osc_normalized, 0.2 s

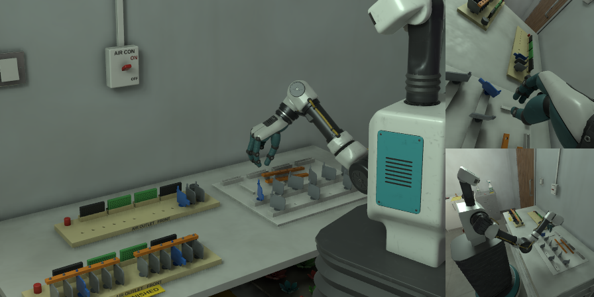R 583 -256 114, 9 4 -100, 47 88 7, 13, tips 15 33 125, 24 60 125, 6 61 125, -10 40 66, -22 39 60. Base. Camera -466 1189 822, 60 -72 -35, -76 -65 2

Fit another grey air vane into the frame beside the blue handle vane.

[-0.115, -0.268, -0.003, 0.006, 0.008, -0.057, 0.72, 0.000, 0.000, 0.000, 0.000, 0.000, 0.000, 0.000, 0.000, 0.000, 0.000, 0.000, 0.000, 0.000, 0.000, 0.000, 0.000, 0.000, 0.000]
